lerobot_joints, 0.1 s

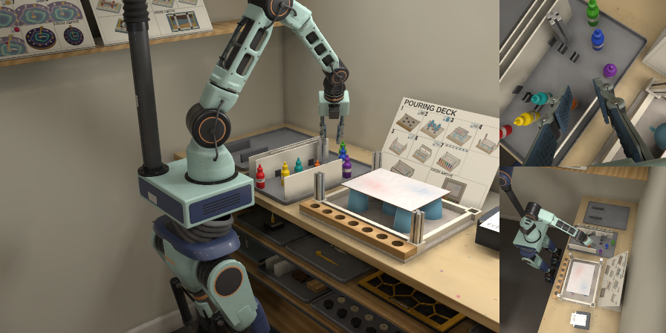R joints 21 26 20 112 22 30 -71, 553 60 1028, 27 32 -91, 76 -65 0, 36. Torso joints 428. Base. Camera -726 -1227 1647, 55 75 -37, 80 -60 -4
{"j1.pos": 20.6, "j2.pos": 26.4, "j3.pos": 20.4, "j4.pos": 111.9, "j5.pos": 22.1, "j6.pos": 29.6, "j7.pos": -71.0, "grip.pos": 26, "t1.pos": 428.0, "forward.pos": 0.0, "left.pos": 0.0, "turn_left.pos": 0.0}

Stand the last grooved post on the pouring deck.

{"j1.pos": 17.9, "j2.pos": 31.5, "j3.pos": 22.7, "j4.pos": 105.1, "j5.pos": 21.0, "j6.pos": 31.3, "j7.pos": -72.6, "grip.pos": 26, "t1.pos": 428.0, "forward.pos": 0.0, "left.pos": 0.0, "turn_left.pos": 0.0}
